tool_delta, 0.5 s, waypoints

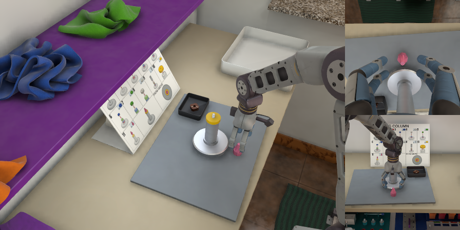R 239 892 770, 0 100 -1, -44 -1 -90, 64, tips 18 -40 146, 18 40 147, -18 40 146, -18 -40 146. Base. Camera 1821, 0 71 71, 100 1 0

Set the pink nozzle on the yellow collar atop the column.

R497501533500500500482t500511500i500490500m500489500r500510500 B500500500
